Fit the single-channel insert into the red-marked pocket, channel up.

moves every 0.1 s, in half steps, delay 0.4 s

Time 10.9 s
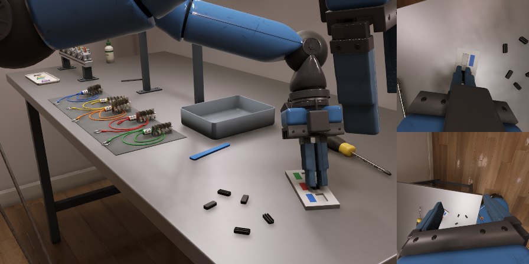C520 R541536354517598501435512425094e457510352 L546592423502591459400500495009e471507454

L500492500
L500480502
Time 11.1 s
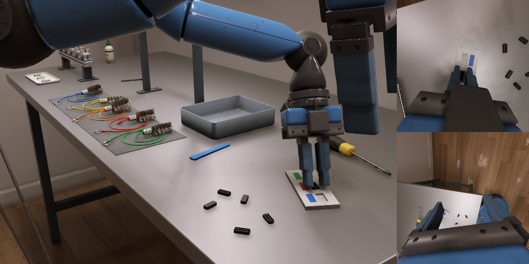C520 R541536354517598501435512425094e457510352 L546592423502591459400500495022e471507454

L499466508
L498450516
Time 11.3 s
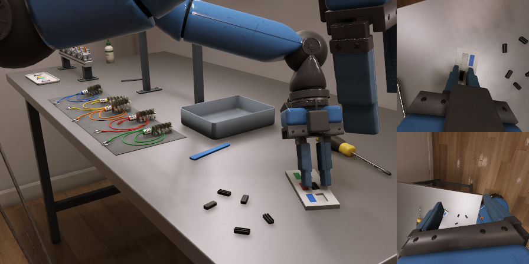C520 R541536354517598501435512425094e457510352 L546592423502591459400500495022e471507454

L498438524
L498430534
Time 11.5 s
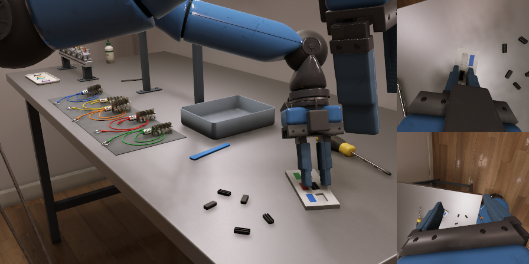C520 R541536354517598501435512425094e457510352 L546592423502591459400500494022e471507454

L498434536
L499448532
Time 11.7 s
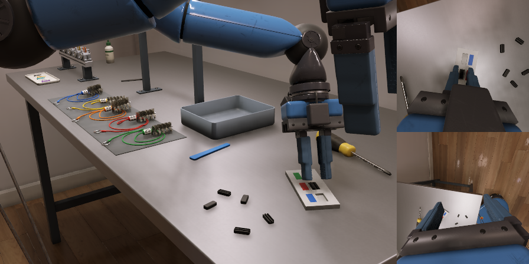C520 R541537354517598501435512425094e457510352 L546588424502591459400500494022e469509455

L498468520
L499488508
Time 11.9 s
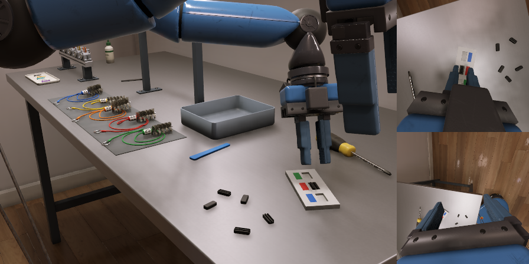C520 R541536354517598501435512425094e458510352 L546581427503591459400500494022e466512456

L500498502
hold
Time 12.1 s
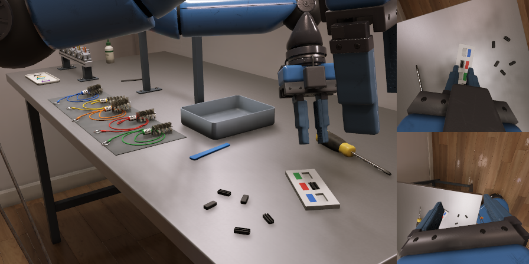C520 R541536354517598501435512425094e457510352 L546574431503591459400500494022e464513458

hold
hold
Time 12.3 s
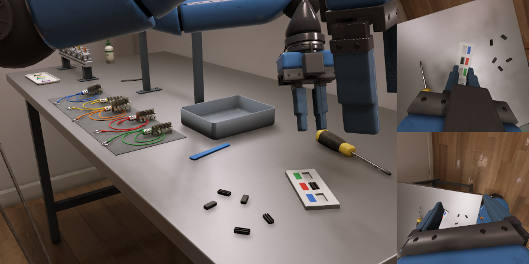C520 R541536354517598501435512425094e457510352 L545570433503591459400500494022e464513459

hold
hold
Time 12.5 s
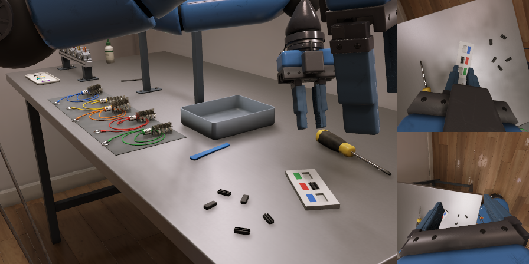C520 R541536354517598501435512425094e457510352 L545570434502591459400500494022e464513459

hold
hold
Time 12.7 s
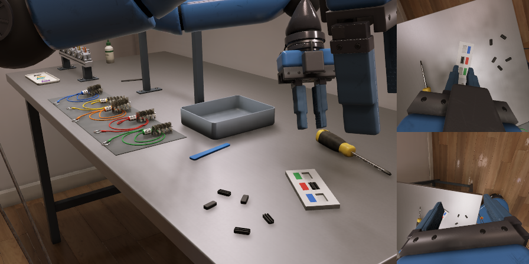C520 R541536354517598501435512425094e457510352 L545570434502591459400500494022e464513459

hold
hold
